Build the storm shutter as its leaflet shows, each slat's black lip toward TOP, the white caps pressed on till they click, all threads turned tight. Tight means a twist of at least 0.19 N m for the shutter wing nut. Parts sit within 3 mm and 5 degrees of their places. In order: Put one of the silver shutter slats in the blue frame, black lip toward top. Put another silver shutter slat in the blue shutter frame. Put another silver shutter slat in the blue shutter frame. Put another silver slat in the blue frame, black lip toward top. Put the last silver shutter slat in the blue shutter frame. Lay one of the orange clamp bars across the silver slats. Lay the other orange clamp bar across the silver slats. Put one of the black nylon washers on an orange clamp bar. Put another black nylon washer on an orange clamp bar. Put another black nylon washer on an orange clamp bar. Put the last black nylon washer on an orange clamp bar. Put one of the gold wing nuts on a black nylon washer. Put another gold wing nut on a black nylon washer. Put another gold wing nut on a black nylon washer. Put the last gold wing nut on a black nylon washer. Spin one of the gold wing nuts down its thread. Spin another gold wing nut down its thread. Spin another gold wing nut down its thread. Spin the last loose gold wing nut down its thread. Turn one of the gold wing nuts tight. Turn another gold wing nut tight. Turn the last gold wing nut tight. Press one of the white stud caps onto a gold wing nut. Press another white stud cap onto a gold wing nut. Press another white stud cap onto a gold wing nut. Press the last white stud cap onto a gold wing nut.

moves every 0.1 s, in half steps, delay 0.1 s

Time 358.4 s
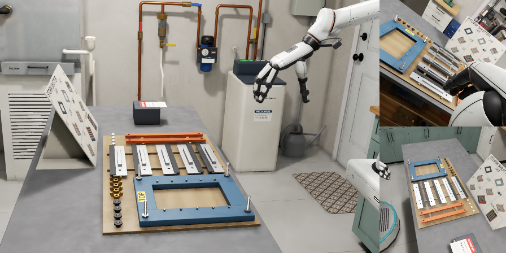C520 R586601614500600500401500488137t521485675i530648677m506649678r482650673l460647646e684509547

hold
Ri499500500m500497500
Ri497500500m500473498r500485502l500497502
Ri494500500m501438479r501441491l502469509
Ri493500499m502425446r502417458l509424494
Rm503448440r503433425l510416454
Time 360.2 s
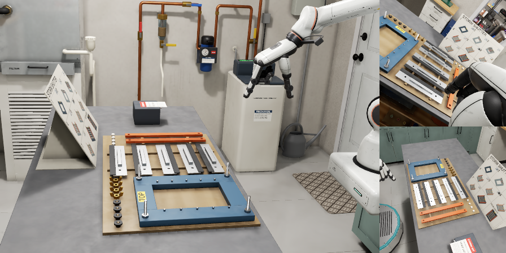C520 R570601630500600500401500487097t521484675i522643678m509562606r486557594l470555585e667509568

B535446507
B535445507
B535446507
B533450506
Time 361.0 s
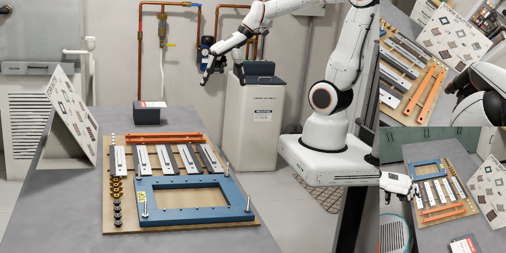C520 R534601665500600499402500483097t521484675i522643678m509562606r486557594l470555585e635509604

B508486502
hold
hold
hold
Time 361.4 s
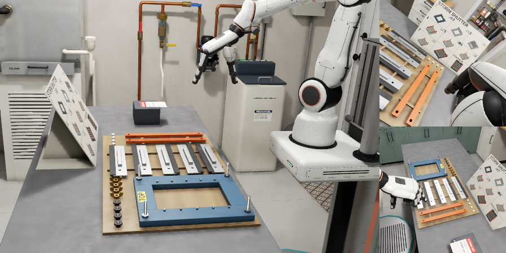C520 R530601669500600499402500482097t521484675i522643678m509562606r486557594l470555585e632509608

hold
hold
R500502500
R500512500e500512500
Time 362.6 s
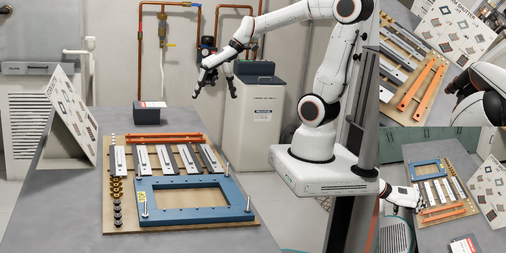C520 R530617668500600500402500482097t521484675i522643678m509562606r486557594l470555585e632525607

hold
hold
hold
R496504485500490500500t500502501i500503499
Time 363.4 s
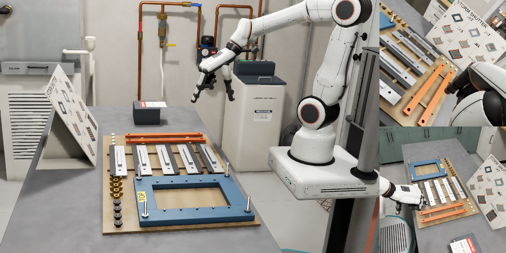C520 R527619659500600500408500461095t522486676i522643678m509562606r486557594l470555585e630524612

R468528407498434500500
R467530405496432499500
R467528407496434499500
R467528407496434501500
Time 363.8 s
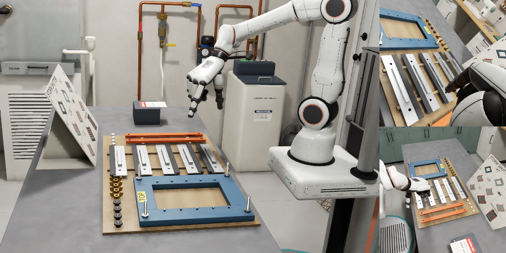C520 R520626638501600501439501421097t522486676i522647677m509562606r486557594l470555585e619523620

R468528407496434501500
R468528407496434499500
R468528409496436499500
R471530417496440499500
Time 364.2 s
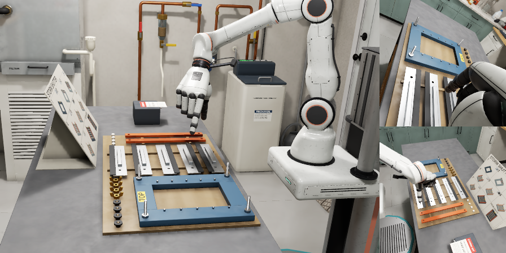C520 R513632618501600501485501401097t521486676i522647677m509562606r486557594l470555585e601526624

R477530430498450500500
R486524456498470500500
R493516479498486502500
R499506496496496501500
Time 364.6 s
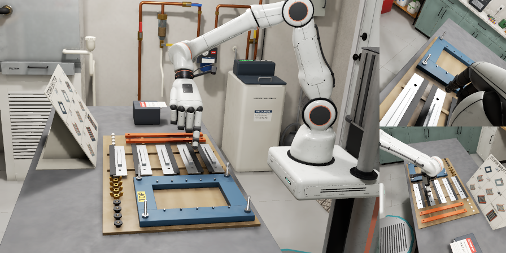C520 R509639604501600501517501401097t521486676i522647677m509562606r486557594l470555585e590529623

hold
R502500500
hold
hold
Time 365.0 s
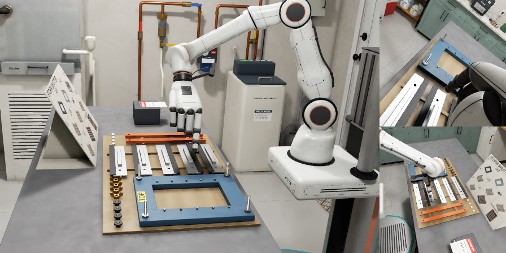C520 R508639604501600500518499402097t521486676i522647677m509562606r486557594l470555585e590529623

hold
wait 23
R500506500
R498514500
R498526500
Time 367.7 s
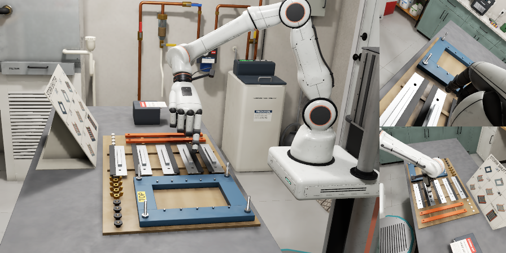C520 R508640604501600500517499402097t521486676i522647677m509562606r486557594l470555585e589529623

R498536500
R496542499
R496540499
R500532500
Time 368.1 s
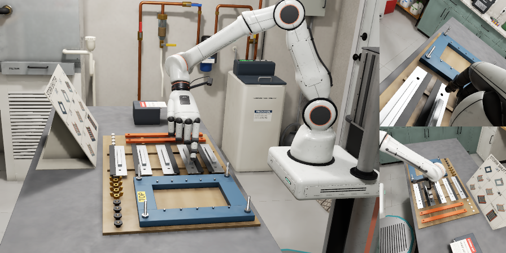C520 R507650604502600500518499402097t521486676i522647677m509562606r486557594l470555585e584532624

R502524500500498502500
R502518500
R502514500
R502508502
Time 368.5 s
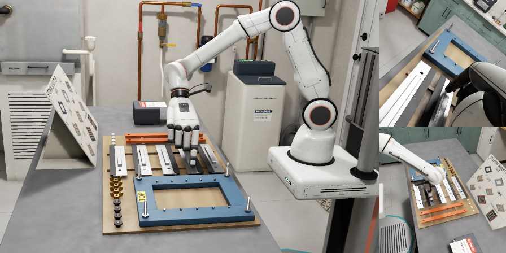C520 R507654604501600500518500402097t522486676i522647677m509562606r486557594l470555585e582533624

R502508502
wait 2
R502502502
R502496502t500505501i500498500
Rt500511501i500493502
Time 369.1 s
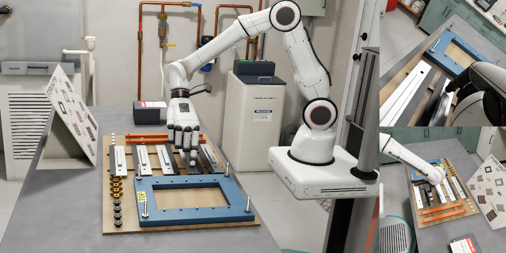C520 R507654604501600500518500402097t522486676i522647677m509562606r486557594l470555585e582533624

Rt500514501i500488502
Rt500512500i500485501
Rt500498500
Rt500505501i500497501m500500499l500500499
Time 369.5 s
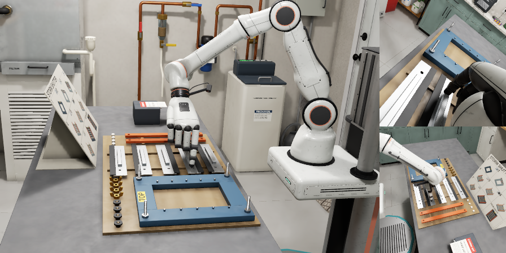C520 R507654604501600500518500402084t522495676i522639678m509562606r486557594l470555585e582533624

R502500500t500515502i500490503m500500496r500501497l500500497
Rt500524502i500483503m500499495r500500496l501500496
Rt501524502i501479502m500500495r500500496l501501496
Ri501478502m500500495r500500496l501501496
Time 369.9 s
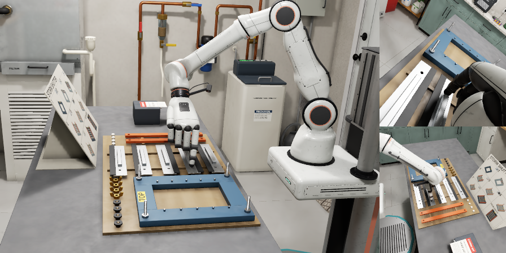C520 R507654604501600500518500402084t521495676i521638678m509561601r486557590l470556582e582532624

Rm501500496r500500496l501501496
Rt500523502m501500496r500501496l501501497
Rm500500496r500501496l500501497
R502500500m500500496r500501496l500501497
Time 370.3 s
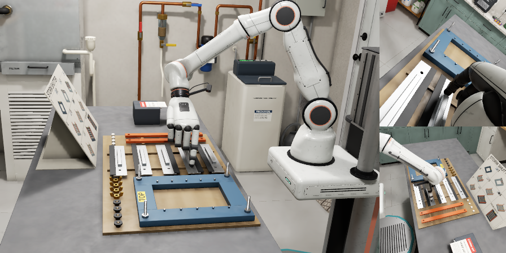C520 R507654604501600500518500402084t522495676i521637678m509562596r486557585l470557577e582532624

R502492498500502500500m500500496r500501496l500501497
R505480497500504500500
R507464491500516500500t500523502i500481502m500501497r499502498l500501498
R509456481500530500500t501523502m500502498r499502498
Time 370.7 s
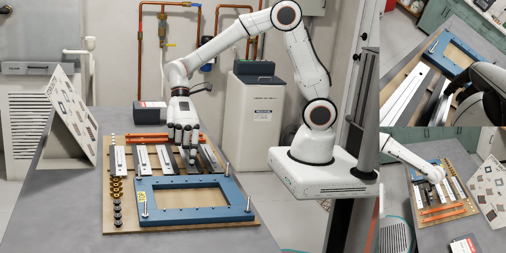C520 R507651603501600500516500401081t521496677i522636679m509562591r486558581l469558574e586531624

R512454469500546502500
R515458462500558502500t501522502r500502499
R514462458500564502500
R512464455498566502500
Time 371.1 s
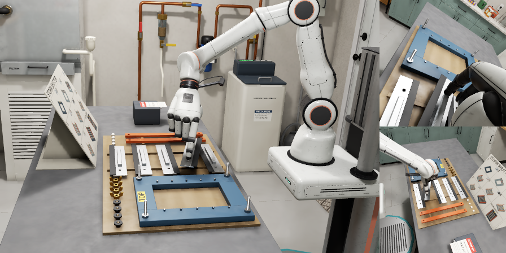C520 R509643597501600500484501401082t521497677i521636678m509563589r486560580l469559573e598526622

R508468457498562502500
R506472458500558502500
R504478460500554502500
R502482468499544504500
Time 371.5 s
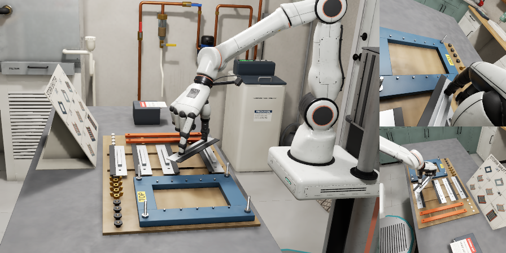C520 R511636586502600500436501423082t521497677i521636678m509563589r486561580l469559572e621523619

R500484472499540504500
R500486474500536502500
R497490475502530502500
R497492479502528502500
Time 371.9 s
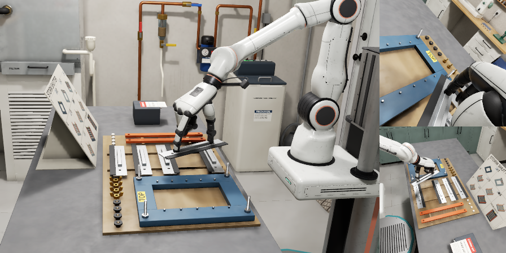C520 R511634581501600499418501443082t521497677i521636678m509563589r486561580l469559572e627524620

R497492479500526502500
R497492479500526502500
R497494479500526502500
R497494481500526500500
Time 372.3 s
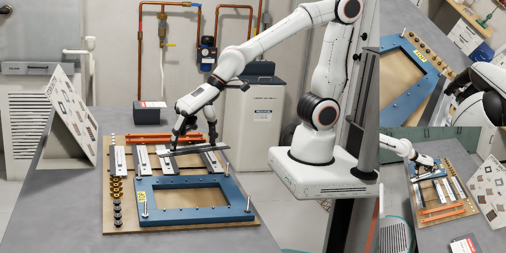C520 R510633576501600500408501461082t521497677i521636678m509563589r486561580l469559572e628524621

R495496481500526500500
R495496479500526502500
R495496479500526502500
R493496477500530500500
